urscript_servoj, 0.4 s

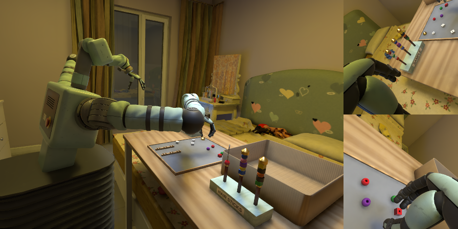R joints 82 69 -56 100 90 -114 124, 620 -308 888, -1 -1 -100, 77 -64 0, 28, tips 13 19 105, 18 59 106, 3 59 105. L joints -15 135 46 96 153 -63 6, 530 241 1078, 0 0 -100, -77 64 0, 81, tips 13 10 103, 18 -89 104, 3 -90 105. Torso joints 138. Base. Camera -140 -858 1209, 66 71 -23, 74 -67 5
servoj([1.4296, 1.2010, -0.9843, 1.7439, 1.5700, -1.9951, 2.1606]) # right
rq_move(168) # right
set_thumb([0.013, 0.019, 0.105]) # right
set_index([0.018, 0.059, 0.106]) # right
set_middle([0.003, 0.059, 0.105]) # right
servoj([-0.2605, 2.3607, 0.7947, 1.6678, 2.6789, -1.1006, 0.1064]) # left
rq_move(0) # left
set_thumb([0.013, 0.010, 0.103]) # left
set_index([0.018, -0.089, 0.104]) # left
set_middle([0.003, -0.090, 0.105]) # left
set_torso([0.138])
set_base([0.000, 0.000, 0.0000])

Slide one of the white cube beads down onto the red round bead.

servoj([1.4752, 0.9347, -1.0821, 1.6284, 1.4962, -2.0552, 2.3280]) # right
servoj([-0.2592, 2.3595, 0.7947, 1.6694, 2.6787, -1.1008, 0.1073]) # left
set_base([0.000, 0.000, 0.0003])
